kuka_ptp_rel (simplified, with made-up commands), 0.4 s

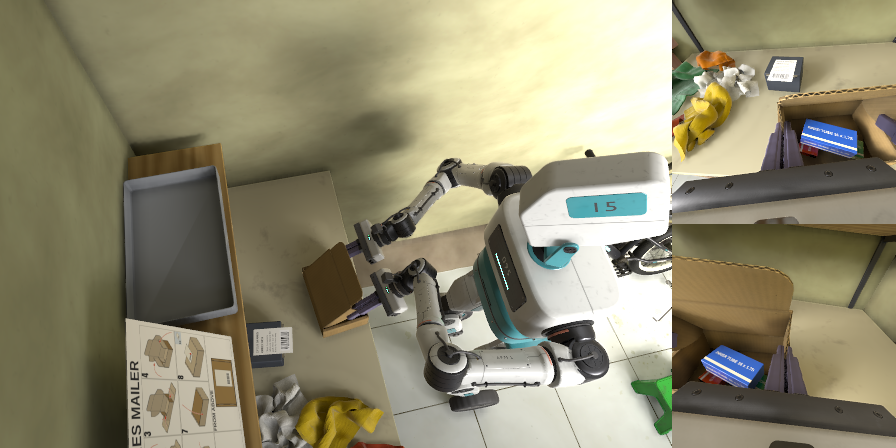R joints 8 42 -31 123 -1 -52 48, 553 -209 878, 89 14 -43, 14 -99 -3, 2. L joints 94 -2 -114 101 45 -90 125, 515 -23 893, 75 15 -65, 22 -98 3, 2. Torso joints 346. Base. Camera 649 378 2235, -9 -46 -88, -99 15 2

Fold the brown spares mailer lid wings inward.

R: PTP_REL {A1 -1.64, A2 -0.19, A3 0.45, A4 -0.13, A5 -2.30, A6 1.95, A7 0.93}
R: GRIP(0.0)
L: PTP_REL {A1 -0.42, A2 -0.94, A3 -0.95, A4 0.17, A5 -1.39, A6 -1.13, A7 1.26}
L: GRIP(0.4)
